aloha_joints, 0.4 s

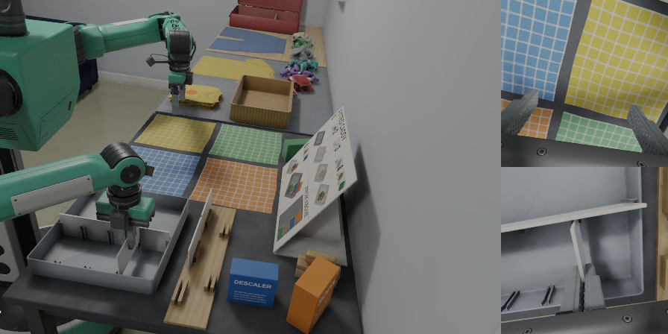R joints 82 78 -81 118 -91 91 -45, 471 -416 883, 0 0 -100, 100 -8 0, 3. L joints 96 47 -84 122 99 -97 76, 468 178 966, 0 0 -100, 0 100 0, 110. Torso joints 537. Base. Camera 703 -1055 1523, 2 84 -53, 99 4 11
[1.676, 0.822, -1.466, 2.130, 1.728, -1.687, 1.322, 1.00, 1.424, 1.361, -1.419, 2.063, -1.597, 1.594, -0.790, 0.03, 0.537, 0.000, 0.000, 0.000]

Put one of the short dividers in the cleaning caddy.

[1.676, 0.821, -1.466, 2.129, 1.728, -1.687, 1.322, 1.00, 1.460, 1.361, -1.492, 2.062, -1.612, 1.554, -0.789, 0.00, 0.537, 0.000, 0.000, 0.001]
